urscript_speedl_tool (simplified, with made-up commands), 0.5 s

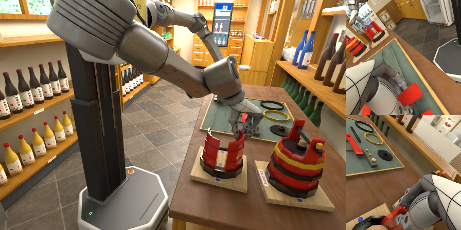R 234 334 571, -1 100 3, 98 1 21, 5, tips 17 39 134, 25 60 136, 7 61 135, -11 47 60. L 310 436 1175, 0 100 0, 29 0 96, 26, tips 15 -29 134, 25 -72 135, 7 -71 135, -11 -43 68. Base. Camera 1267, 2 43 90, 100 -4 0

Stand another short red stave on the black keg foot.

right: speedl(in_tool([0.000, 0.000, 0.000, 0.00, 0.00, 0.00]), a=5)
right: rq_move(237)
right: set_thumb([0.003, -0.036, 0.012])
right: set_index([0.004, 0.020, 0.007])
right: set_middle([0.001, 0.016, 0.008])
right: set_ring([0.000, 0.000, 0.000])
left: speedl(in_tool([-0.002, -0.011, -0.082, 0.02, -0.04, 0.02]), a=5)
left: rq_move(227)
left: set_thumb([0.000, 0.000, 0.000])
left: set_index([0.000, 0.000, 0.000])
left: set_middle([0.000, 0.000, 0.000])
left: set_ring([0.000, -0.002, -0.012])
set_base([0.000, 0.000, 0.000])
